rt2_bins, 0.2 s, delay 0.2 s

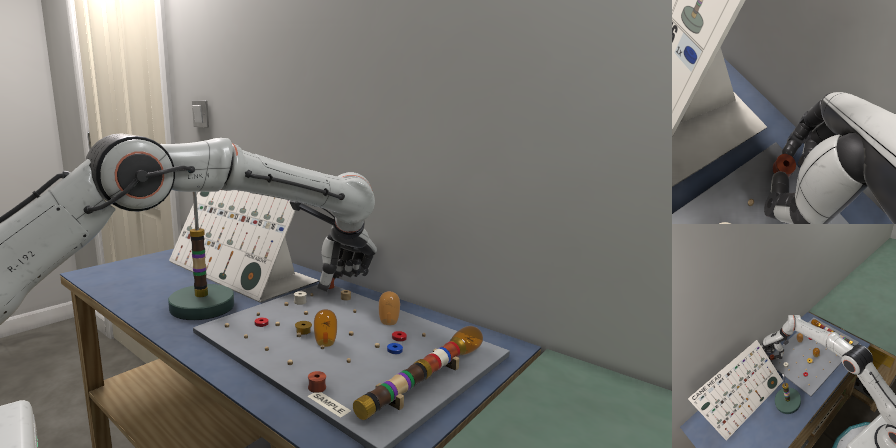R 798 195 18, -18 20 -96, 78 62 -1, 11, tips 25 42 154, 25 87 156, 9 62 100, -14 57 90, -30 57 81. Base. Camera 220 -689 429, 54 80 -24, 83 -56 0

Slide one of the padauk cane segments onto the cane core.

0 110 128 152 128 128 128 255 128 128 128 128 128 128 128 128 125 128 129 126 128 129 126 128 128 128
